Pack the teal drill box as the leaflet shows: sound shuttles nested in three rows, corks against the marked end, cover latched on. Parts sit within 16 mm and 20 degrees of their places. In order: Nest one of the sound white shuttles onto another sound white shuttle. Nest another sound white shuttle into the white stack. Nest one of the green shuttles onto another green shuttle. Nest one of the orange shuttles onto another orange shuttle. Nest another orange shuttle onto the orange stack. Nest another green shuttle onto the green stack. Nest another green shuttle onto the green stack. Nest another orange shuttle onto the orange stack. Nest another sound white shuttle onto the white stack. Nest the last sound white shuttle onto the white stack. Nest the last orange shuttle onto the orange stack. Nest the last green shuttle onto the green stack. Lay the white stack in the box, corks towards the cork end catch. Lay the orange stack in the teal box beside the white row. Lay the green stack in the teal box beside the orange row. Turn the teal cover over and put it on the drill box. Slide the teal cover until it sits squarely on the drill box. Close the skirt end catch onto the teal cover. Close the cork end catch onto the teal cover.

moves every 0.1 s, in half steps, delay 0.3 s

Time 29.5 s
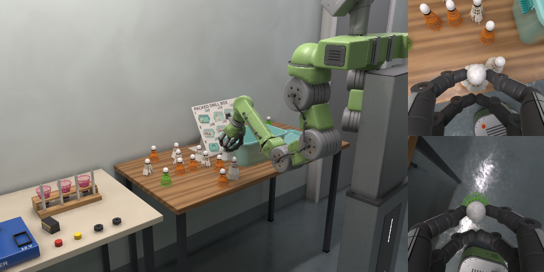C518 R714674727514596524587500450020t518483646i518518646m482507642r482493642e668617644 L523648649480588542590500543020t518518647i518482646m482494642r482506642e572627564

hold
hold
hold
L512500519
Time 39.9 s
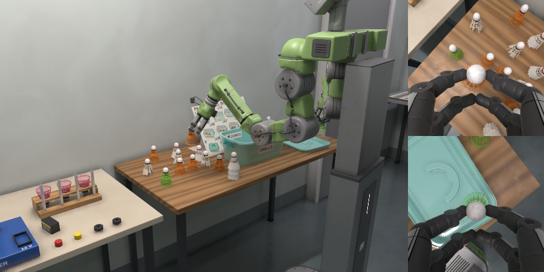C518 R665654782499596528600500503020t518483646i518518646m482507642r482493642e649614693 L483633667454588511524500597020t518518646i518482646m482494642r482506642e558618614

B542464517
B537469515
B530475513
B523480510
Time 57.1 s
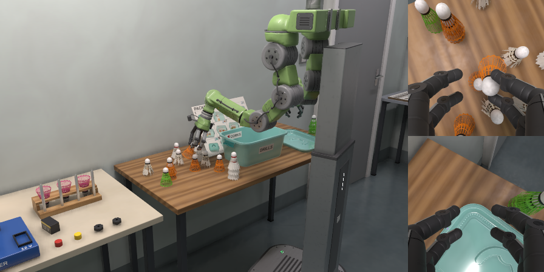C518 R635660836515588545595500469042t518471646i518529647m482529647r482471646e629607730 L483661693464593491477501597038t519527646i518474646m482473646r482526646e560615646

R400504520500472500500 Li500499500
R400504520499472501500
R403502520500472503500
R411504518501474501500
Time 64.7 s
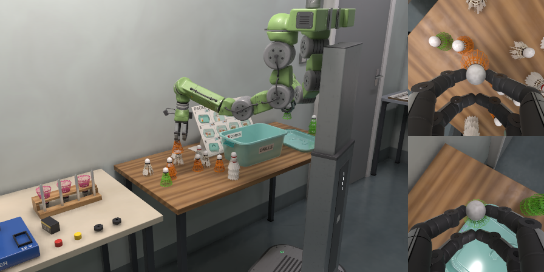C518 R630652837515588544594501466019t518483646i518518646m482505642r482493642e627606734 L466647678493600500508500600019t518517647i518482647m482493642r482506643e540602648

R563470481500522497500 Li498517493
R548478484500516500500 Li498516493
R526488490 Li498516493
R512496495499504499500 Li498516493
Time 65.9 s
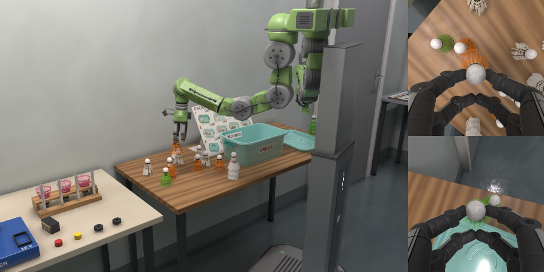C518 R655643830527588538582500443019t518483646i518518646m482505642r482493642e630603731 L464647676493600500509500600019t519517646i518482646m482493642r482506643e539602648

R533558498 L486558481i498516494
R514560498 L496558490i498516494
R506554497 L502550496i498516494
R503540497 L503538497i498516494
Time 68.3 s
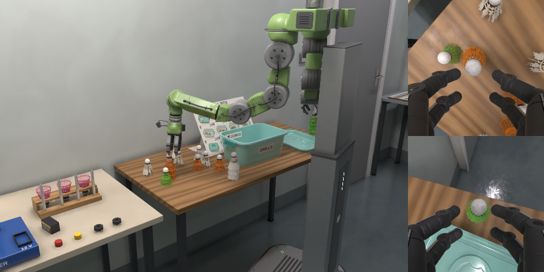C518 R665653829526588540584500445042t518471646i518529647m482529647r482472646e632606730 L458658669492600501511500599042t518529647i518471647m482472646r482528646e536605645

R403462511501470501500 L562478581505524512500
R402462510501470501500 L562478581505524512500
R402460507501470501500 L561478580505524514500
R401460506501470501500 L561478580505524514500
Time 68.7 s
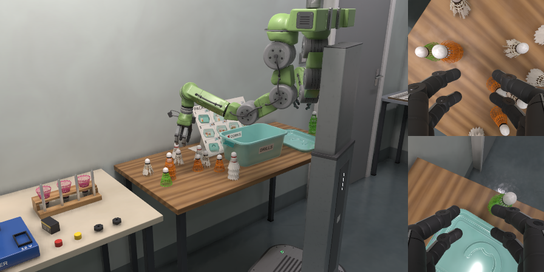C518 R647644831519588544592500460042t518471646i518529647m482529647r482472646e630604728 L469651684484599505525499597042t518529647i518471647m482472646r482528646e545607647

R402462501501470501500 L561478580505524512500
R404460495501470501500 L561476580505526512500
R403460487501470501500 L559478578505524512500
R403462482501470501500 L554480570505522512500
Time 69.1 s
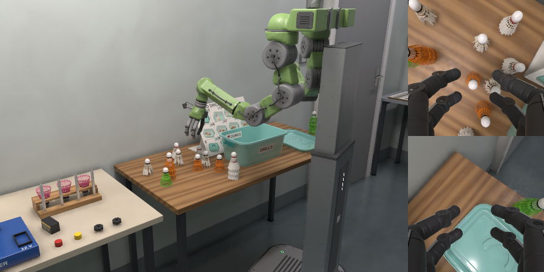C518 R626636833509587548598500481042t518471646i518529647m482529647r482472646e628602728 L482647701475596512542500591042t518529647i518471647m482472646r482528646e554609648

R403462479501470501500 L547482562505520509500
R407460473501470501500 L538486549504516507500
R407460468501470501500 L529488536505512506500
R409460461501470501500e487500501 L516494518
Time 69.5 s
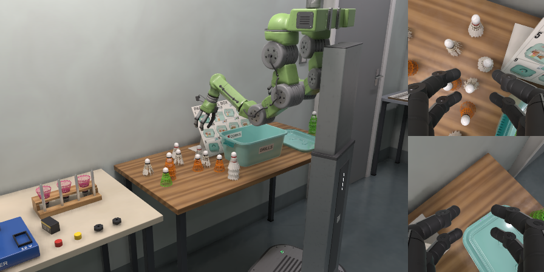C518 R605628831498587550600501502042t518471646i518529647m482529647r482472646e626599729 L493642718469593519556502583042t518529647i518471647m482472646r482528646e559609650

R412460455501470501500e487504501 L507496505
R414460451501470501500e487498501 L501498499
R415458450501470501500e486494502 L500498497500500500500
R418460447501472501500e480500507 Le501494499
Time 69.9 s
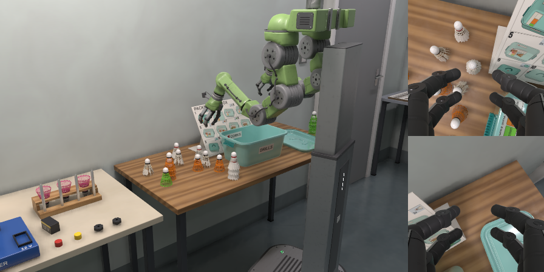C518 R585620824488586550597500524042t518471646i518529647m482529647r482472646e623598729 L498641725467592523562503578042t518529647i518471647m482472646r482528646e560610651

R418462447501472501500e478498509
R426464450500474500500
R437470457500476500500e480490507
R448474466500480500500e478500511 Le499500501
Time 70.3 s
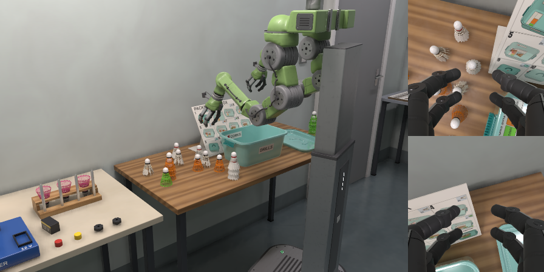C518 R567612813477585547590500543042t518471646i518529647m482529647r482472646e620598729 L498640725467592523562503578042t518529647i518471647m482472646r482528646e560610651

R460480474500486503500e482500510
R478488485499492501500e491496505
Re499498501
L501498499
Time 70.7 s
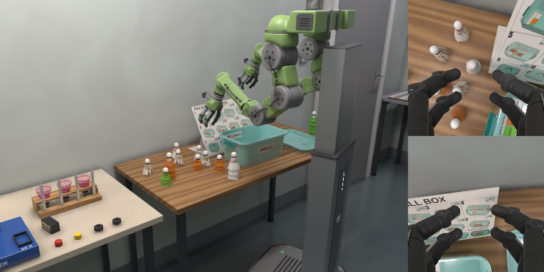C518 R553606805470585544582499557042t518471646i518529647m482529647r482472646e615596730 L498640725468592523562502578042t518529647i518471647m482472646r482528646e560610651

hold
hold
hold
B499499503
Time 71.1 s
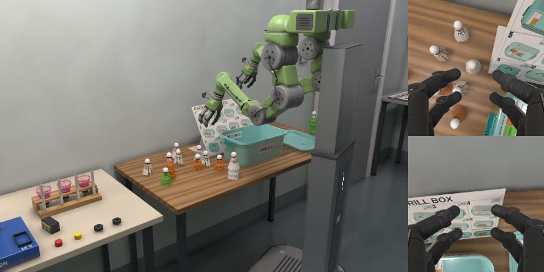C518 R552605804469585543581500559042t518471646i518529647m482529647r482472646e614596731 L498640725468592523562502578042t518529647i518471647m482472646r482528646e561609651

B498496514
B495491529
B492486544
B490482555
B489479565
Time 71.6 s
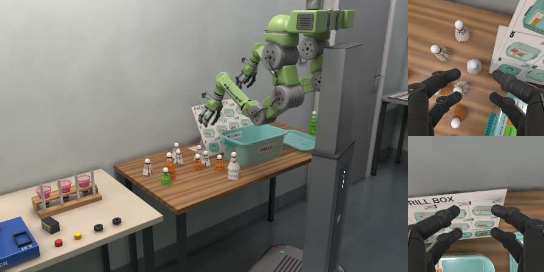C518 R550605803468585542580500560042t518471646i518529647m482529647r482472646e614596731 L498641723467592522561502579042t518529647i518471647m482472646r482528646e561609651

B488477572
B487476576
B488476574
B489478570
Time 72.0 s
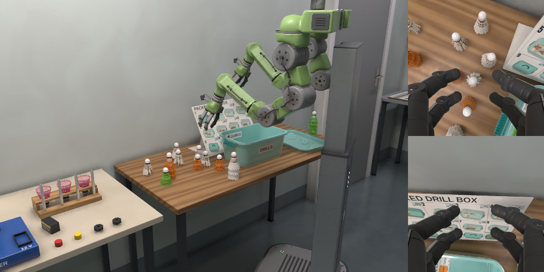C518 R537605795462585537570500572042t518471646i518529647m482529647r482472646e611596734 L497640708464592517548502588042t518529647i518471647m482472646r482528646e571609646

B490480563
B491484553
B493487540
B495492525
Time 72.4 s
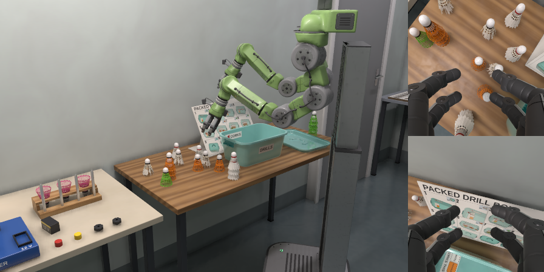C518 R520605781455585528553500585042t518471646i518529647m482529647r482472646e605596736 L500640687461592509528502596042t518529647i518471647m482472646r482528646e585609642

hold
R502498496
hold
hold
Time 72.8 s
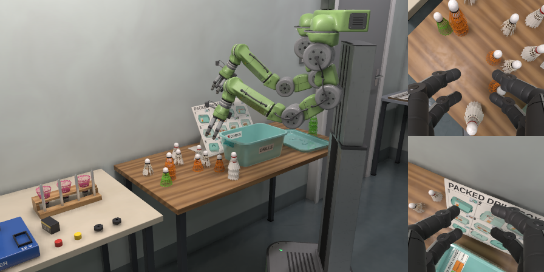C518 R512605771452585522542500591042t518471646i518529647m482529647r482472646e602596737 L504640675460592504516502599042t518529647i518471647m482472646r482528646e594609641

hold
hold
R501500499 L504500502500502500500
R487514488500498500500 L512512508500508497500
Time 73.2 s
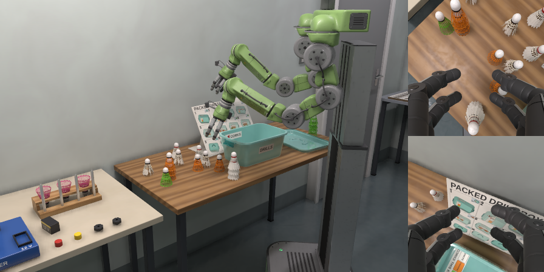C518 R512605770452585522542500591042t518471646i518529647m482529647r482472646e602596737 L503641675461592504516502599042t518529647i518471647m482472646r482528646e594609641

R467532475500494500500 L519526515499516496500
R448544463500490497500 L526538523497524494500
R439546455499490499500 L532546527499528493500
R431546449499488499500 L536550532499530490500
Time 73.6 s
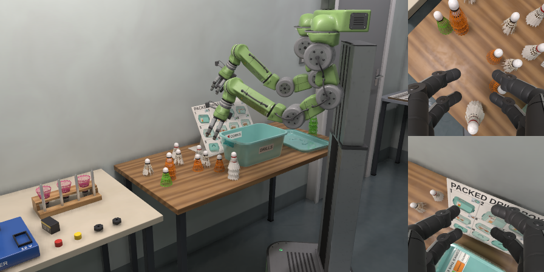C518 R511606770452585522541500591042t518471646i518529647m482529647r482472646e602596737 L505641676461592505518502598042t518529647i518471647m482472646r482528646e594609641

R428546446500488500500 L538550533499532490500
R425546446500488500500 L535546530499530493500
R424546445500488500500 L532540527499526493500
R425550446500486500500 L527532521500522494500
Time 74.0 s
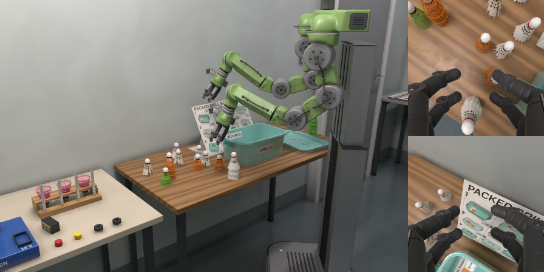C518 R498616761453586518535500594042t518471646i518529647m482529647r482472646e595598736 L511651682468594510537502593042t518529647i518471647m482472646r482528646e597611640

R429556448500486500500 L519524515500516494500
R436566452499488501500 L512514508500510497500
R444574459499488501500 L505504503
R454584466499486499500
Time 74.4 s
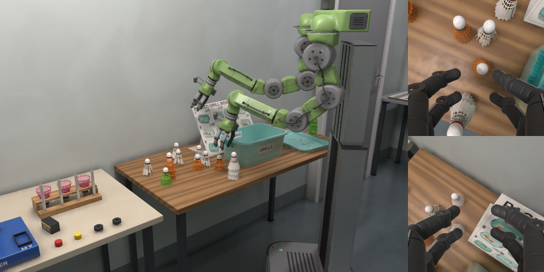C518 R482627750453587514526499596042t518471646i518529647m482529647r482472646e584597734 L517659688475596515554501584042t518529647i518471647m482472646r482528646e599613640

R462588472500486500500
R473586479499488501500
R482578486499490501500
R489564491499492501500
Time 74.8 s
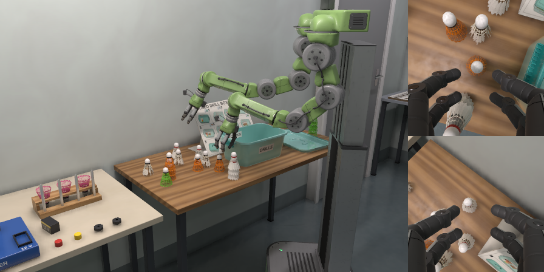C518 R469643741453588509517499598042t518471646i518529647m482529647r482472646e575598732 L519662689477596516558500582042t518529647i518471647m482472646r482528646e599613640

R493548493
R499526496
R501508499500498500500
hold
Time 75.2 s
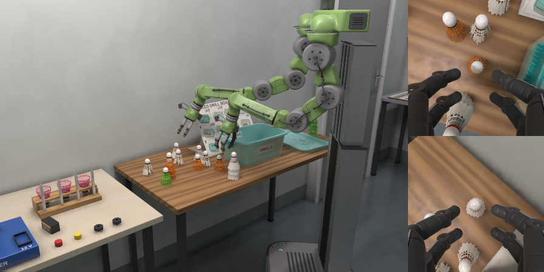C518 R464659738453588505510500599042t518471646i518529647m482529647r482472646e570599732 L519662689477596516558500582042t518529647i518471647m482472646r482528646e599613640

hold
R494526503 L501528501
R487554504 L500558506
R486568505 L498570507
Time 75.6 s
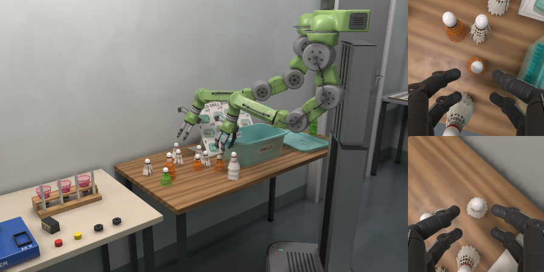C518 R463663737454588504509500600042t518471646i518529647m482529647r482472646e570600732 L519662689477596516558500582042t518529647i518471647m482472646r482528646e599613640

R484562503 L495564507
R489550502 L497550503
R494532500 L499534501
R501514499500500503500 L503518500
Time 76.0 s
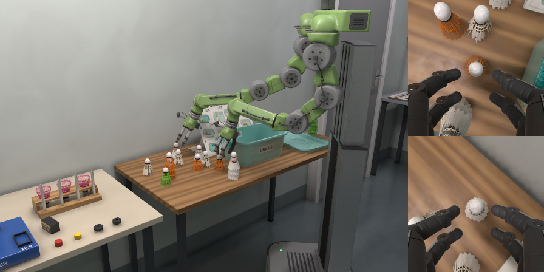C518 R461672738454589504509500600042t518471646i518529647m482529647r482472646e565599733 L518671690477596516558500582042t518529647i518471647m482472646r482528646e599615641

R504502499
hold
Rt500502500i500497500m500497500r500502500 L501498499t500497500i500503500m500502500r500498500
Rt500508500i500492500m500492500r500508500 Lt500491500i500508500m500508500r500492500
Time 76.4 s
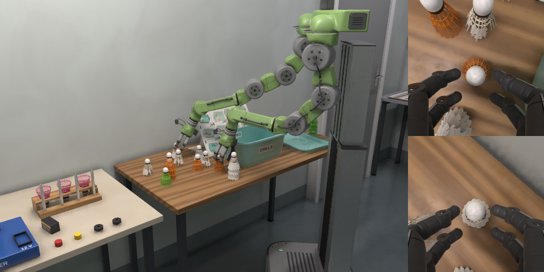C518 R459680738453588504509500600042t518471646i518529647m482529647r482472646e561597733 L517679691477596516558500582042t518529647i518471647m482472646r482528646e598617641

Rt500512500i500488500m500488500r500511500 Lt500488500i500512500m500511500r500489500
Rt500512500i500488500m500488500r500511500 Lt500488500i500512500m500511500r500488500
Rt500502499i500496499m500496499r500503499 Lt500494500i500505500m500504500r500495500
Rt500505498i500491497m500492497r500508498 Lt500500499i500500499m500504500r500495500
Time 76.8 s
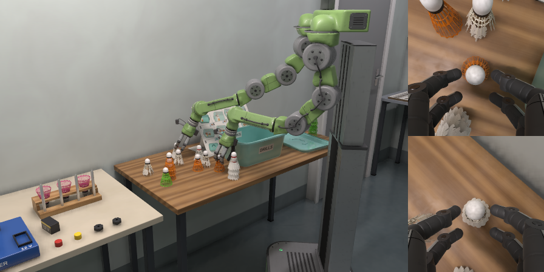C518 R459680738453588504509500600036t518474646i518526647m482526647r482474646e561598733 L518679691477596516558500582036t518526647i518474647m482474646r482526646e598617641

Rt500509496i500485494m500488495r500512495 Lt500495498i500507498m500503499r500497499
Rt500511496i500484494m500487495r500514495 Lt500491496i500514495m500509496r500491496
Rt500512496i500484494m500490496r500510496 Lt500487495i500519493m500514494r500486494
Rt500512496i500484494 Lt500487495i500519493
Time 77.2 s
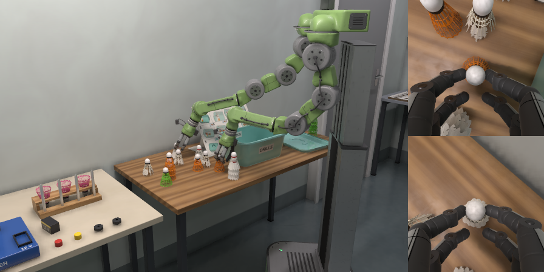C518 R459680738453588504509500600022t518481646i518518646m482516646r482483645e561598733 L518679691477596516558500582022t518518647i518480647m482483646r482516646e598617641

R501494499 L501496499r500493497
R504480499 L501480499
R506462497500498500500 L499464496500498500500
R519448488500490500500 L486456481500492500500
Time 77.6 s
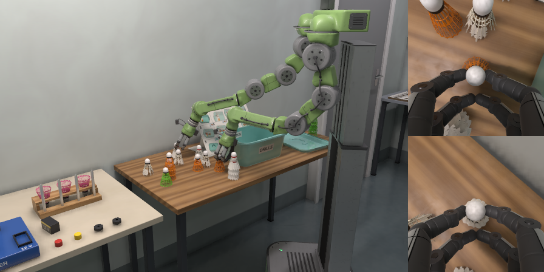C518 R459680738453588504509500600019t518482646i518518646m482506642r482493642e561598733 L517679691477596516558500582019t518517646i518482647m482493642r482506642e598617641

R535440477500480500500e548528497 L471456462500486500500
R554434465500472500500e563530495 L452454443500480500500e487494501
R563428457500466500500 L442456432500474500500
R572432452500464500500 L436456426499472499500
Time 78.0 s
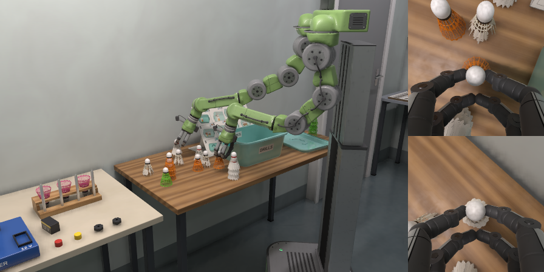C518 R460674738453588503506500600019t518483646i518518646m482506642r482493642e565599733 L516674689477596515556500583019t518517646i518482647m482493642r482506642e598616641

R575440449500464497500 L436454426499474499500
R580448445500462497500 L436454426500474500500
R583454442499462499500 L436454426500472500500
R588466440499462499500 L436454426499472501500
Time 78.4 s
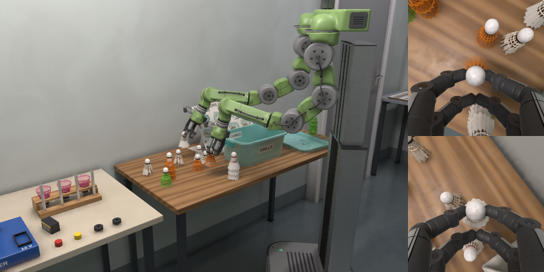C518 R473660729453588492484500599019t518483646i518518646m482506642r482493642e580605732 L504664676475596512541500591019t518517646i518482647m482493642r482506642e592614640

R588472440499462499500 L436452426499474501500
R590478439500462497500 L438454424499474501500
R590480436500462497500 L436454426499474501500
R590484436499462499500 L443460433500476500500
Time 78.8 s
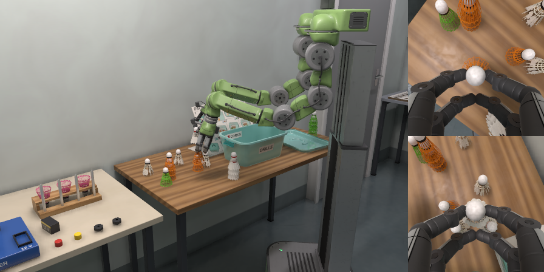C518 R490650717456588481458499591019t518483646i518518646m482506642r482493642e594607730 L490655660473596507522499597019t518517646i518482647m482493642r482506642e581609639

R590484439499462499500 L451462442499478501500
R582486445499466499500 L462470454499482501500
R574486450499470499500 L471476464499486501500
R559490461497476497500e523504501 L486486481
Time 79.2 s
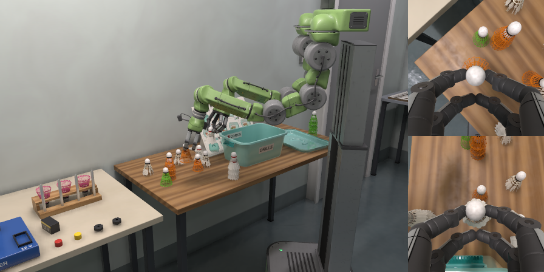C518 R508646704463588470436499577019t518483646i518518646m482506642r482493642e607608729 L477646645473596502504499600019t518517646i518482647m482493642r482506642e569603636

R546492470500480497500e506508500 Le493490498
R527496482e506502500 Le500494500
R510498494499496499500
hold
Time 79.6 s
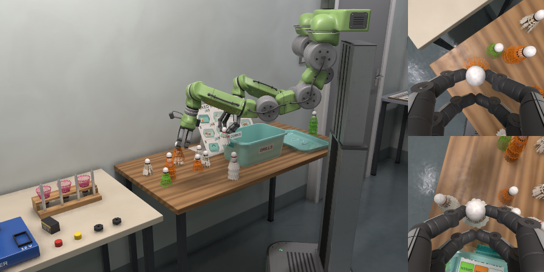C518 R523643693470588463421499562019t518483646i518518646m482506642r482493642e616608729 L470641637472596499494500600019t518517646i518482647m482493642r482506642e563599634

hold
hold
hold
hold
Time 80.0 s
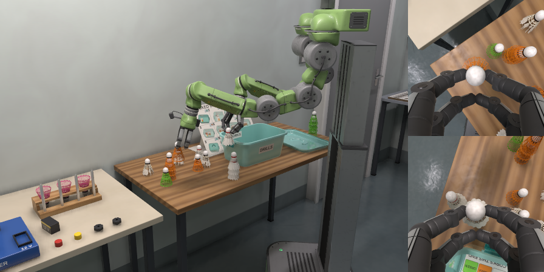C518 R527642691473588462418500558019t518483646i518518646m482506642r482493642e617608729 L470641637472596498494500600019t518517646i518482647m482493642r482506642e563598634

L503498503
hold
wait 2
R511502479
R521506454
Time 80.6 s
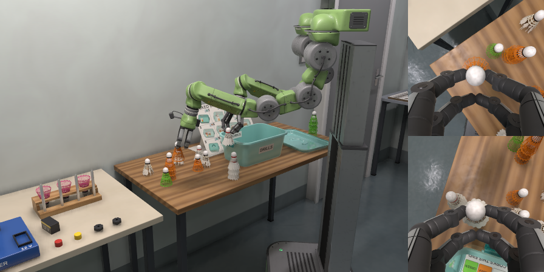C518 R527642691473588462418500558019t518483646i518518646m482506642r482493642e617608729 L470641637472596498494500600019t518517646i518482647m482493642r482506642e563598635

R529510434
R530514428
R525536440
R518558463
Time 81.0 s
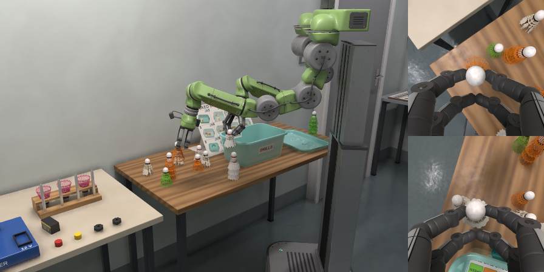C518 R529643685473588462418500558019t518483646i518518646m482506642r482493642e618608729 L470641637472596498494500600019t518517646i518482647m482493642r482506642e563598635

R511564482
R504558496
R501542501
R501528501t500509497i500487496m500497499r500503499
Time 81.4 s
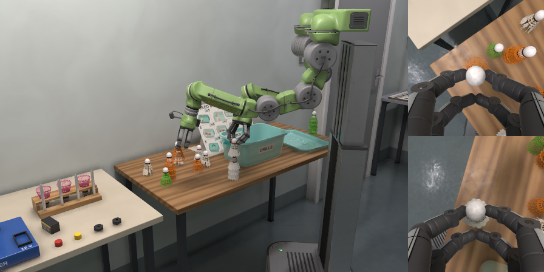C518 R533652674473588462418500558019t518483646i518518646m482506642r482493642e619610729 L470641637472596498494500600019t518517646i518482647m482493642r482506642e563598635

R503514500t500503499i500496499m500499500r500501500
R503504500t500499500i500501500m500501500r500499500
Rt500499500m500501500r500499500
Rt500498500i500501500m500502500r500498500
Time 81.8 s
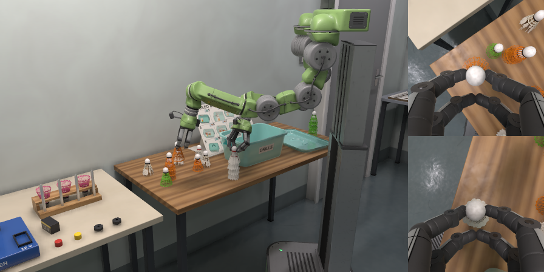C518 R533661673473588462418500557020t518482646i518518646m482506642r482493642e620613729 L470641637472596498494500600019t518517646i518482647m482493642r482506642e563598634

Rt500498500i500502500m500503500r500497500
Rt500494500i500506500m500509501r500491501
Rt500491500i500509500m500516503r500484503
Rt500493500m500516503r500484503
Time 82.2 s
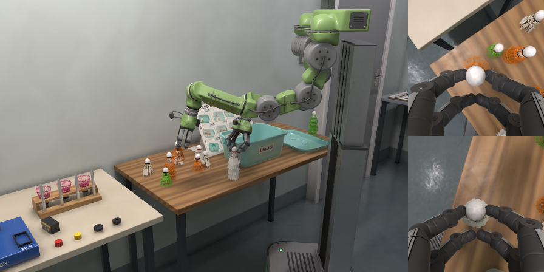C518 R533661673473588461418500558024t518480646i518520647m482508643r482492642e620613729 L470641637472596498494500600019t518517646i518482647m482493642r482506642e563598635

Rm500512503r500488503
Rm500507501
Rm500504501r500497501
R501496501r500498500 L501498504
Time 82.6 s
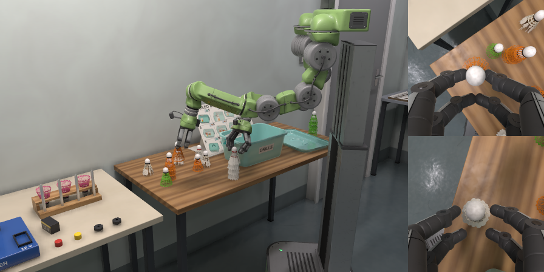C518 R533661673473588461418500558040t518472646i518528647m482523645r482476645e620613729 L470641637472596498494500600019t518517646i518482647m482493642r482506642e563598634

R504482504 L496498522500504500500
R505466509r500499500 L490498543500510500500
R500458521500506500500 L487496557500516500500
R489462536500514497500 L486496563500516500500
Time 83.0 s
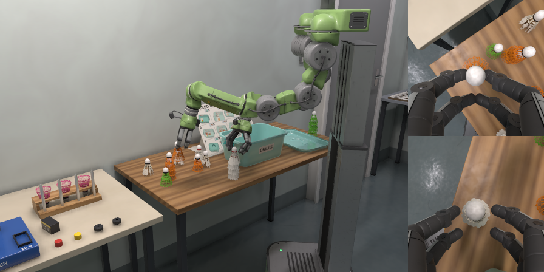C518 R533660674473588462418500558042t518471646i518529647m482528647r482472646e620613729 L470641638472596499494500600019t518517646i518482647m482493642r482506642e563598635

R472480549503526495500 L487498557500514500500
R460500560505534493500 L492498545500512500500
R454510563505536493500 L497500524
R452510564505536493500 L500498508501502501500
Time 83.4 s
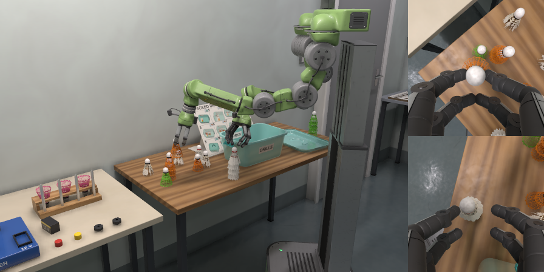C518 R532653679471589463422501563042t518471646i518529647m482528647r482471646e621611730 L467641650473596501505500600019t518517646i518482647m482493642r482506642e560596638

R454510563505538493500 L503498500
R454510563503538495500
R452510564503538495500
R452510564505538493500
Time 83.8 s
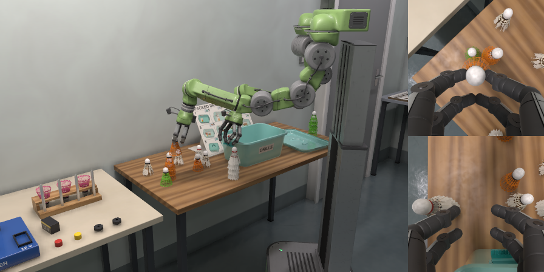C518 R522655693468591474442503581042t518471646i518529647m482528647r482471646e616610729 L465641654473596502509500600019t518517646i518482647m482493642r482506642e558595641

R454510565505538493500
R452510564506538495500
R452510564506538495500e450498501
R454510563503536495500e446496503
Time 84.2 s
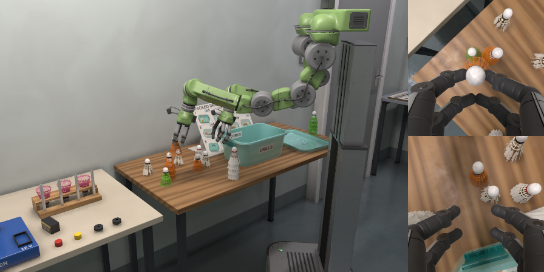C518 R511657706468593485466504594042t518471646i518529647m482528647r482471646e609609728 L466641654472596503509500600019t518517646i518482647m482493642r482506642e558595641

R457508557503532495500e450492504
R463506552504530496500e453488504
R472506541504524496500e460490503
R478504530503518497500
